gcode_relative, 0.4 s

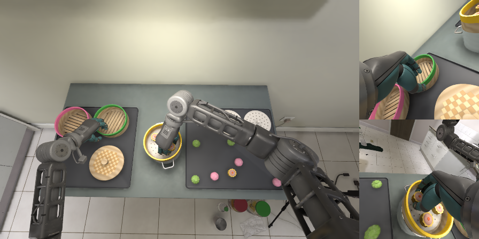R 366 35 123, -7 -8 -99, -77 64 0, 27, tips 15 25 124, 24 67 126, 6 67 125, -10 42 56. L 436 346 86, 13 -5 -99, -93 35 -14, 34, tips 15 -22 124, 21 -71 125, 4 -71 125, -12 -72 122. Base. Head 0 69. Camera 216 0 817, 36 0 -93, 0 -100 0

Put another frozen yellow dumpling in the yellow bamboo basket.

T1 G91 G1 X-0.4 Y0.1 Z-11.6 A0.0 B0.0 C0.0 S11.6
